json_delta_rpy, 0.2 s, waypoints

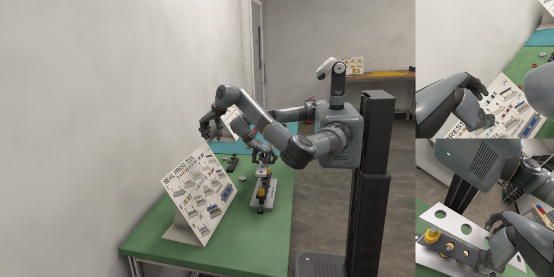R 370 160 167, 0 0 -100, -98 19 0, 23, tips 17 20 108, 26 73 109, 6 45 63, -14 43 57. L 580 240 335, 0 0 -100, -92 39 0, 42, tips 17 -18 123, 26 -76 124, 6 -77 124, -13 -40 66. Base. Camera 262 1330 721, 28 -90 -33, -96 -27 -10

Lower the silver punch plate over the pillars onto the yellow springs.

{"right": {"position": {"x": 0.0, "y": 0.0, "z": -6.0}, "rotation": {"roll": 0.1, "pitch": -0.4, "yaw": -0.3}, "grip": 0.09, "thumb": {"thumb_x": 3.5, "thumb_y": 17.2, "thumb_z": -5.1}, "index": {"index_x": -1.0, "index_y": -16.3, "index_z": -7.0}, "middle": {"middle_x": 0.0, "middle_y": 0.0, "middle_z": 0.8}, "ring": {"ring_x": 0.2, "ring_y": -0.9, "ring_z": -0.1}}, "left": {"position": {"x": -0.8, "y": -0.1, "z": -0.1}, "rotation": {"roll": 0.2, "pitch": 0.1, "yaw": -0.4}, "thumb": {"thumb_x": 0.2, "thumb_y": -0.6, "thumb_z": 0.0}, "index": {"index_x": 0.4, "index_y": 0.2, "index_z": 0.0}, "middle": {"middle_x": 0.0, "middle_y": -0.1, "middle_z": 0.0}, "ring": {"ring_x": -0.2, "ring_y": 0.1, "ring_z": -0.7}}}
